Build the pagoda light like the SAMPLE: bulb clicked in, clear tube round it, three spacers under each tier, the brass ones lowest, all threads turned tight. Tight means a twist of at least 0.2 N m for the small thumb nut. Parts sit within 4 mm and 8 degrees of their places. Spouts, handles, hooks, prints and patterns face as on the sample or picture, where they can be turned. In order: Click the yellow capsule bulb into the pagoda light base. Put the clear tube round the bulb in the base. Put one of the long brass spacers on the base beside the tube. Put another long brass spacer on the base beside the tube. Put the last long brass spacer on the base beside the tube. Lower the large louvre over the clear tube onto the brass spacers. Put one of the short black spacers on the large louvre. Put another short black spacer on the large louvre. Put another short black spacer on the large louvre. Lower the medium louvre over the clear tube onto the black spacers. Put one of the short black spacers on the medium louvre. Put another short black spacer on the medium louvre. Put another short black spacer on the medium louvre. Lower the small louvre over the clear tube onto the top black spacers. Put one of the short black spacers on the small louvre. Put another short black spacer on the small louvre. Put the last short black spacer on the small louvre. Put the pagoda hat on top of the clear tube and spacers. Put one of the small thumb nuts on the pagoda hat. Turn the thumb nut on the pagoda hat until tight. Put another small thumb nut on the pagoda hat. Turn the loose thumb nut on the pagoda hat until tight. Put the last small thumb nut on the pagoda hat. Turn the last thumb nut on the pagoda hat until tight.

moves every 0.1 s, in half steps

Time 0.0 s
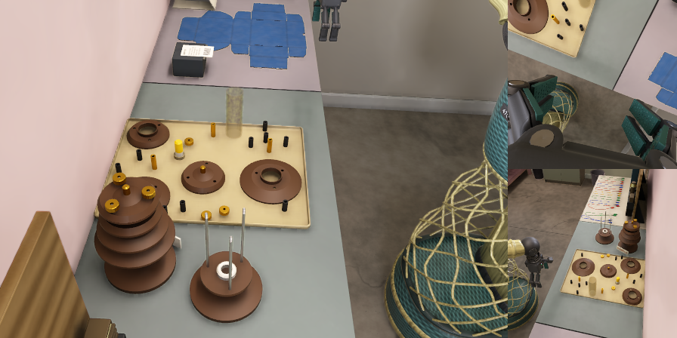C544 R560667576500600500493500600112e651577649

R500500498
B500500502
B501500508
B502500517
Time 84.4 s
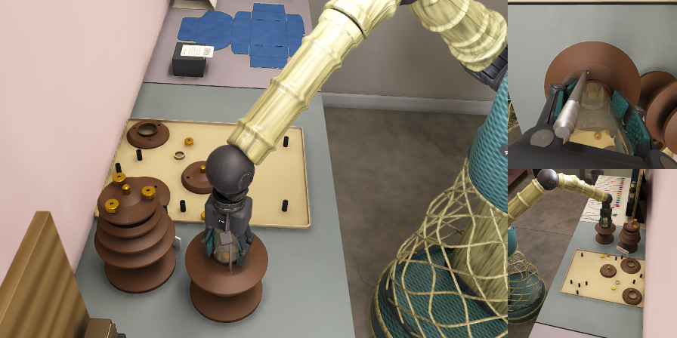C544 R495703403498600502405498532060e573583470

R500508500
R500508500
R500506500
R500502500
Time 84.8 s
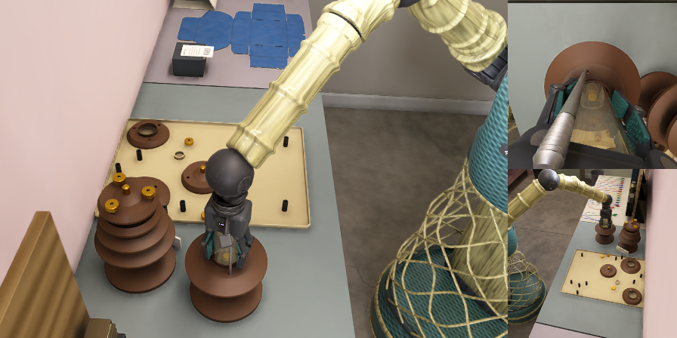C544 R495704403499600501405498532060e572584470

hold
hold
R502500500500500500510
hold
hold
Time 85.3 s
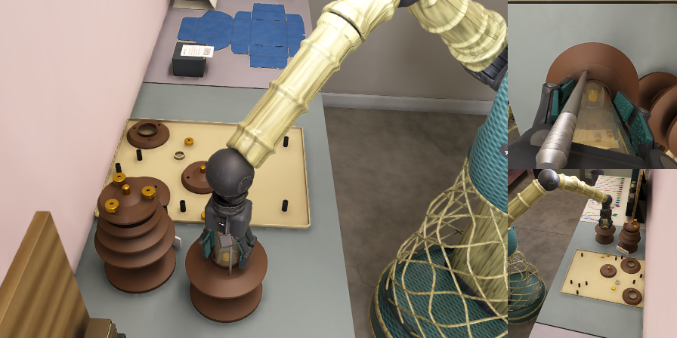C544 R495704403499600501405498532070e572584470

hold
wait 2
R500486500
R500464500
R502432500
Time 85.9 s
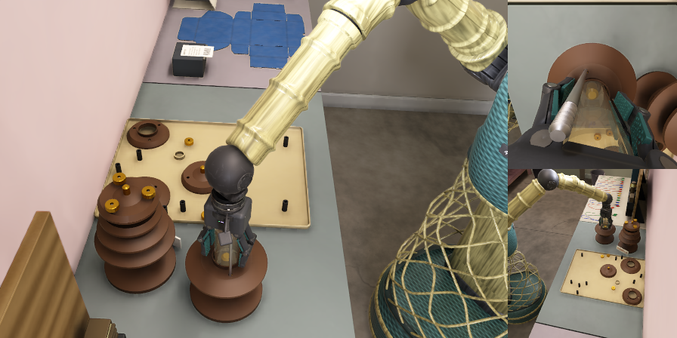C544 R495701403499600501405498532070e573582471

R502410500
R500398500
R500394500
R502398502502500500500
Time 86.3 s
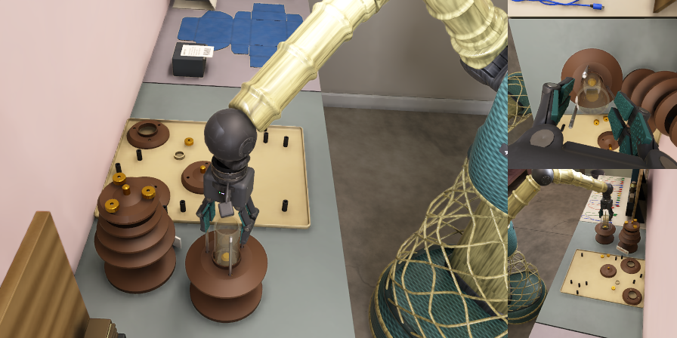C544 R495680403498600501405498532070e578573474

R504410513502498500500
R508440546502494500500
R511472580502488498500
R514498600502482498500
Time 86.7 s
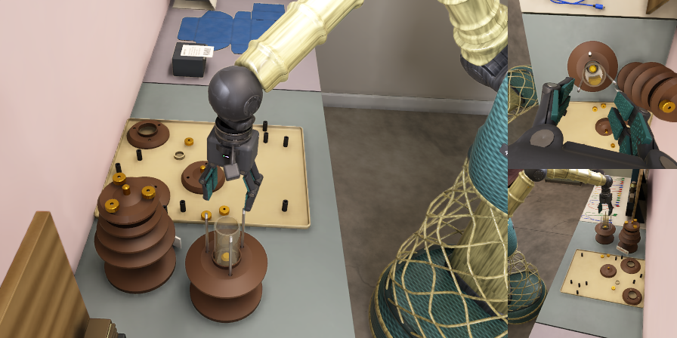C544 R496667412498600502404498527070e583564483

R515510607504478499500
R517516605505474497500
R517518603505472497460
R517522605506472499460
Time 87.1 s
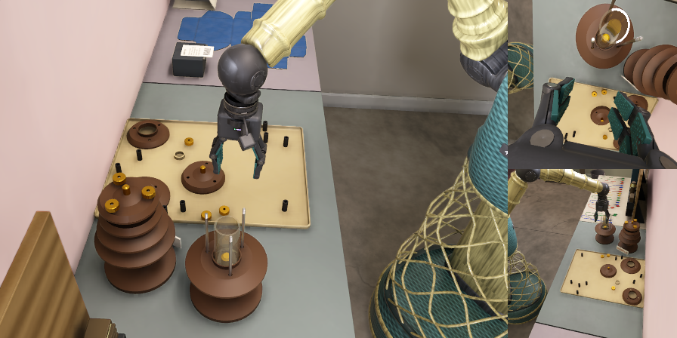C544 R500670435499600505400498509069e583557500

R517526605506470499460
R517528603506468499476
R515530603506468499500e498492577
R515534603506468499500e498494575
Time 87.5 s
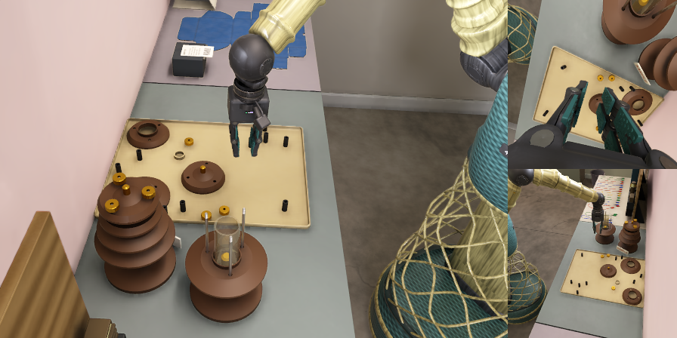C544 R503676458497600508401498485028e584554517

R514534600506468501500e501496571
R516536599508468501500
R516538601508466501500
R516542599506466501500
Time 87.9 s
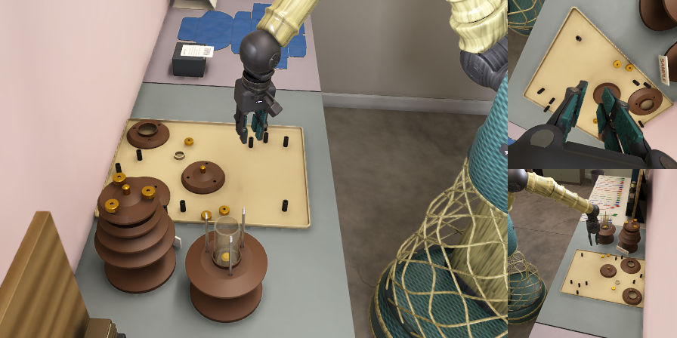C544 R506684477494599511407499464028e584553533

R514544596506468501500
R514546596506468503500
R515550592506470503500
R516554590506472503500
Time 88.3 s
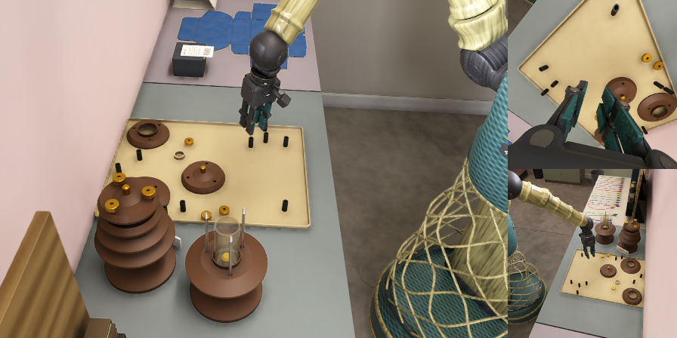C544 R510695501489599513420499440028e585555546

R514560588506472503500
R511564583504474503500e488520542
R512570578504476503500e482524533
R510578565504478503500
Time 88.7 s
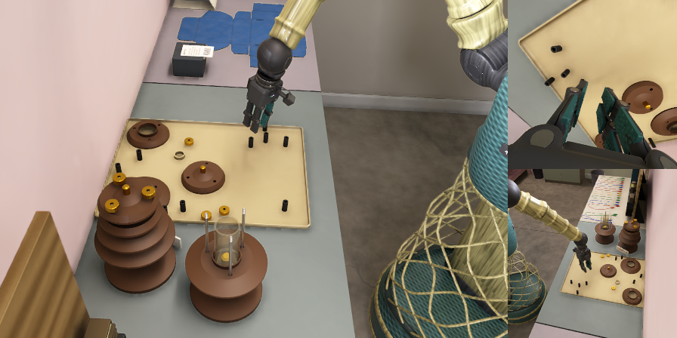C544 R512710520485598512434499425028e582559555

R507580548504482503500
R503562525502490500500
R504540509502496500500
R504518503
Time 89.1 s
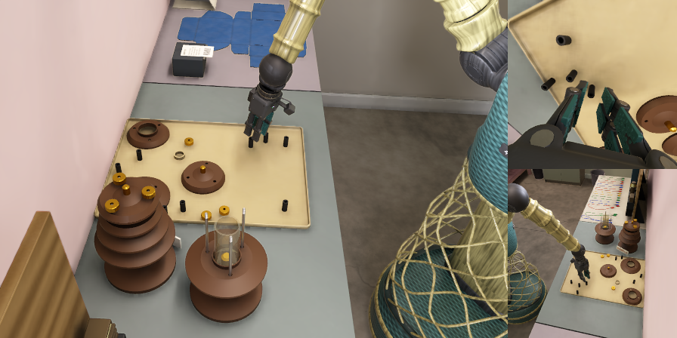C544 R513724527483598512441500419028e576564552

R502506500
hold
hold
R500506498
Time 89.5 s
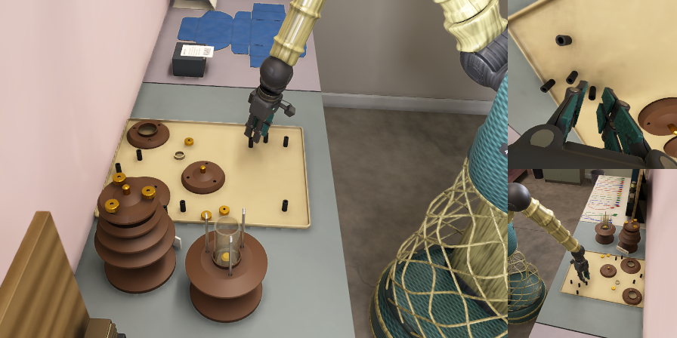C544 R513725527483598513441500419028e575564551

R500516498
R500528498
R500536500
R500530500
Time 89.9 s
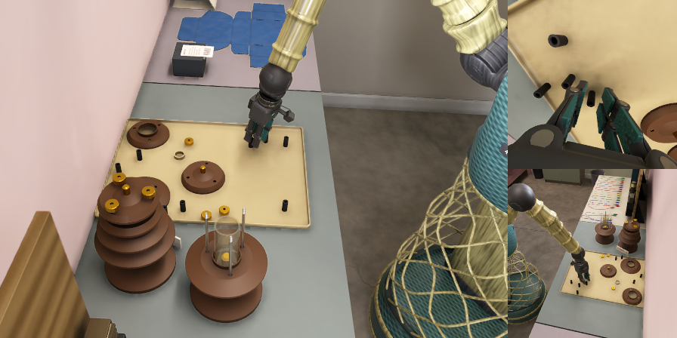C544 R513730527483598513441500419028e571567546

R500518498500500500493e489512494
R502508498
R502504500
hold
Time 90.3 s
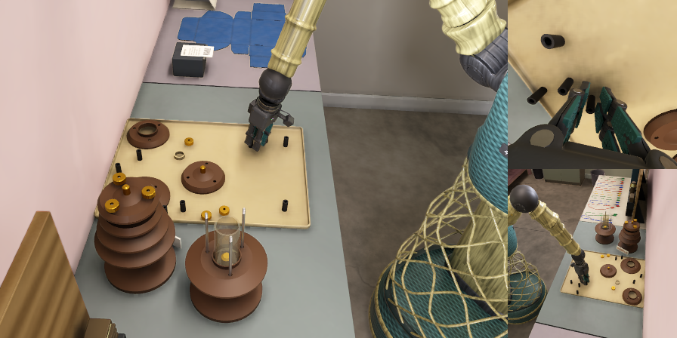C544 R513733527483598513441500419021e570569545

hold
R500498498500500500488
hold
R500500500
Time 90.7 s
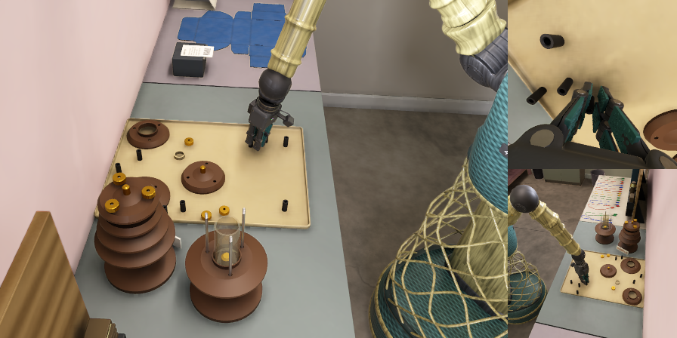C544 R513733527483598513441500419013e569569545

hold
R500500500500500500496
R500500500500500500504
hold
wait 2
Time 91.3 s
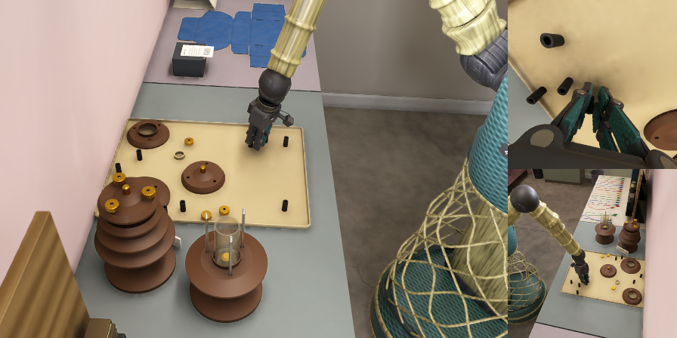C544 R513733527483598513441500419013e569569545

hold
hold
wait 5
R500486498
R501468496500498500500
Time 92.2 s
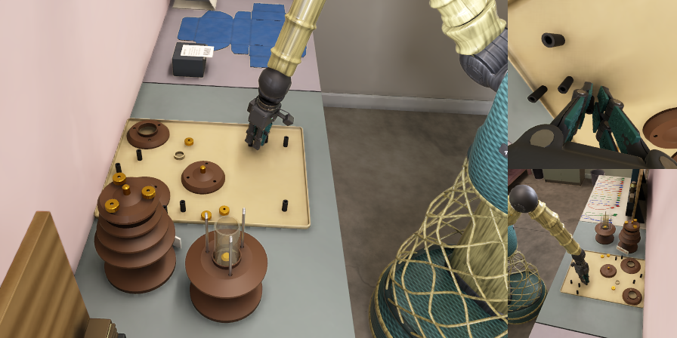C544 R513731526483598513441500419013e570568546

R500440488500494500500
R501418476500488500500
R500410459500480500500
R499412443500476500500
